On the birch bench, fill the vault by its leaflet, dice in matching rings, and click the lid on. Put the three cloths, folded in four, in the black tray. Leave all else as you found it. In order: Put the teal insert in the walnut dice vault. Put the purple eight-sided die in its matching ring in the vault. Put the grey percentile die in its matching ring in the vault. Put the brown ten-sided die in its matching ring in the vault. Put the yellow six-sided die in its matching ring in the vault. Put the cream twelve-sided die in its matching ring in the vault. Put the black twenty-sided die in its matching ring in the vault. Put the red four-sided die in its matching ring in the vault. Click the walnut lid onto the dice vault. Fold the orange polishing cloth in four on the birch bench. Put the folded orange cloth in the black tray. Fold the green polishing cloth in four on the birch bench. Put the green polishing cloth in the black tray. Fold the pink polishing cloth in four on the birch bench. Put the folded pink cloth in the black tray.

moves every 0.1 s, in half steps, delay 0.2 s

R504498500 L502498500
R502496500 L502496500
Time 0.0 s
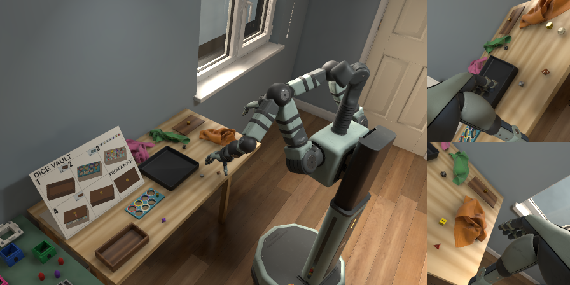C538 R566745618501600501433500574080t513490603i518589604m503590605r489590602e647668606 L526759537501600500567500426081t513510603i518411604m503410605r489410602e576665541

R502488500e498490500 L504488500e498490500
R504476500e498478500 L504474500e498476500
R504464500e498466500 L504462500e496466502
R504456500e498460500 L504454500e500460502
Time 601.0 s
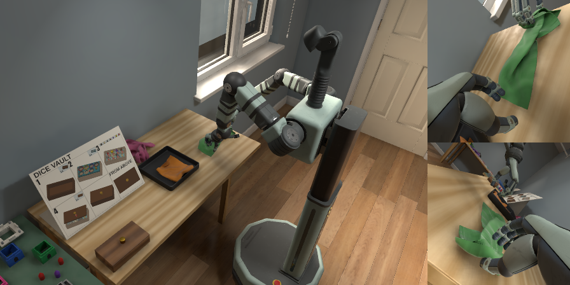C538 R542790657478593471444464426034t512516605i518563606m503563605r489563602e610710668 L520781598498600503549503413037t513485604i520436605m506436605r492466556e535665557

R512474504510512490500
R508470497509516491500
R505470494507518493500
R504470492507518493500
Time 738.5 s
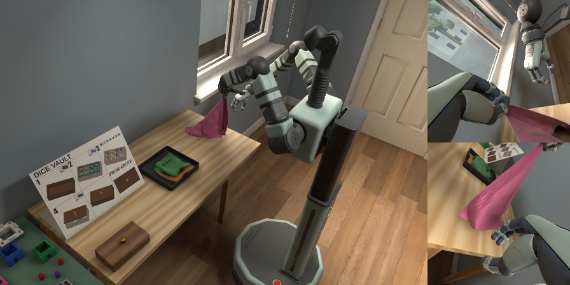C538 R556768674487599494410486459029t512518604i520560605m505560605r492534556e621671667 L533731641501597524500524403000t513463602i519455604m506456604r491464547e554646556

hold
hold
hold
hold
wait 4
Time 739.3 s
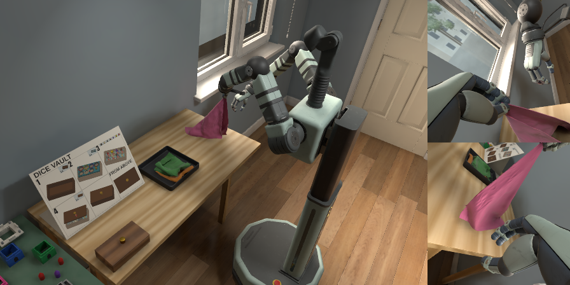C538 R556768674487599494410486459029t512518604i520560605m505560605r492534556e621671667 L533731641501597524500524403000t513463602i519455604m506456604r491464547e554646556

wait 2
R501498494t500498500i500502500m500502500 L496502491501500502500
R500500490t500495500i500505500m500505500 L492504481
R499504484502502499500 L488508472
R497504482 L484510467500498500500
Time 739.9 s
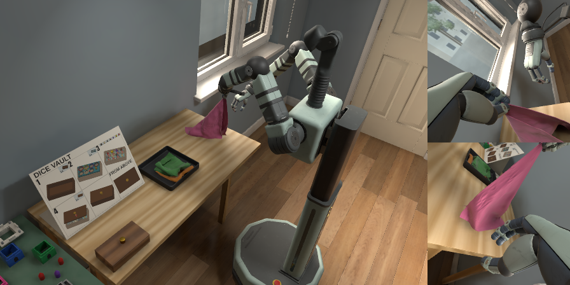C538 R556768673487599494410486459031t512517604i520561605m505561605r492534556e621671667 L533731640500597524499524403000t513463602i519455604m506456604r491464547e554646555

R496504481502502499500 L483514465
R497504482502504499500 L484514467500498500500
R499506481 L485516469
R499506481499502498500 L485516469500498500500
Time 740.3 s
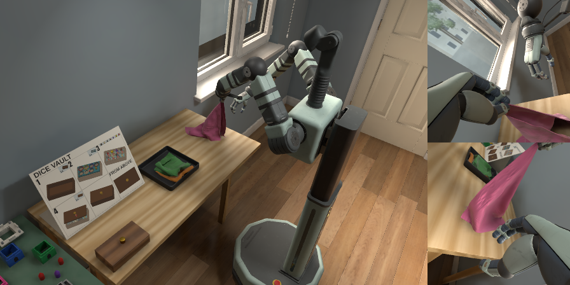C538 R556770670488599495409487460039t512514604i520565605m505565605r492534556e620670666 L529734634500597524500524403000t513463602i519455604m506456604r491464547e552646553

R497506482500502497500 L485516469
R496506481502504499500 L484518467498498501500
R496506481502504499500 L485518469500496500500
R497506482 L487518468
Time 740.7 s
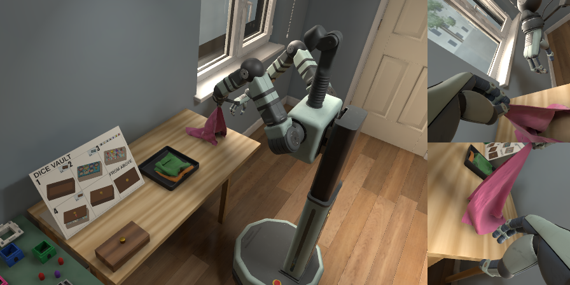C538 R555771667489599496408489462039t512514604i520565605m505565605r492534556e618670665 L526737628499597524502524403000t513463602i519455604m506456604r491464547e549647551

R497506482500502497500 L488520469500498500500
R497506482500504497500 L487520470
R496506483 L487522470500498500500
R496506483500502500500 L487522470500498500500
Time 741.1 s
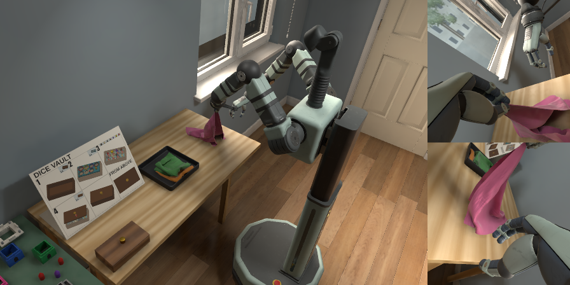C538 R554773664490599496407490464039t512514604i520565605m505565605r492534556e616670664 L523742622499597524504524403000t513463602i519455605m506456604r491464547e545648548

R497508482502504499500 L488522472500498500500
R497508482 L489522474500498500500
R496506483502502499500 L488524472500496500500
R497506485500502497500 L489524474
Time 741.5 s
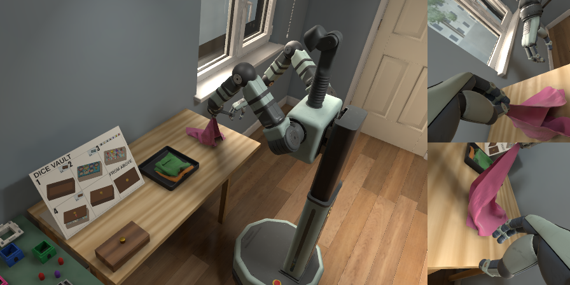C538 R553775660491600497406491467039t512514604i520565605m505565605r492534556e614670663 L520747616498597524505524403000t513463602i519455605m506456604r491464547e541650547

R499506484500504497500 L489526474500498500500
R497508482 L489526474
R496508483500504500500 L490526475500498500500
R494508485 L491526477
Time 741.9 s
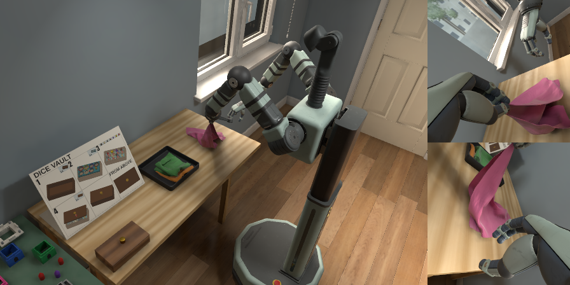C538 R552777657492600498405492469039t512514604i520565605m505565605r492534556e612670662 L517752611498597524507524403000t513463602i519455605m506456604r491464547e537653545

R497508485500504497500 L491528477500498500500
R497508485 L489528478
R496506483502502499500 L489530478500498500500
R496506483502504499500 L491530480
